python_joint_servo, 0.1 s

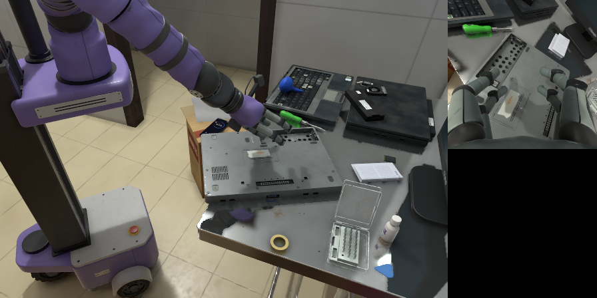R joints 93 58 46 119 -14 -11 13, 465 -373 800, 71 -10 -70, 18 -93 32, 67, tips 18 -45 147, 18 37 147, -18 35 147, -18 -36 147. Torso joints 504. Camera 86 -946 1311, 30 71 -64, 92 -39 -1
arm.servo_j([1.629, 1.019, 0.800, 2.074, -0.237, -0.189, 0.226])
arm.gripper.move(0.067)
arm.move_thumb(0.018, -0.045, 0.147)
arm.move_index(0.018, 0.037, 0.147)
arm.move_middle(-0.018, 0.035, 0.147)
arm.move_ring(-0.018, -0.036, 0.147)
torso.move(0.504)

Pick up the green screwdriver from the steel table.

arm.servo_j([1.488, 0.916, 0.708, 2.038, -0.205, -0.103, 0.211])
arm.gripper.move(0.048)
arm.move_thumb(0.018, -0.036, 0.147)
arm.move_index(0.018, 0.025, 0.147)
arm.move_middle(-0.018, 0.023, 0.147)
arm.move_ring(-0.018, -0.024, 0.147)
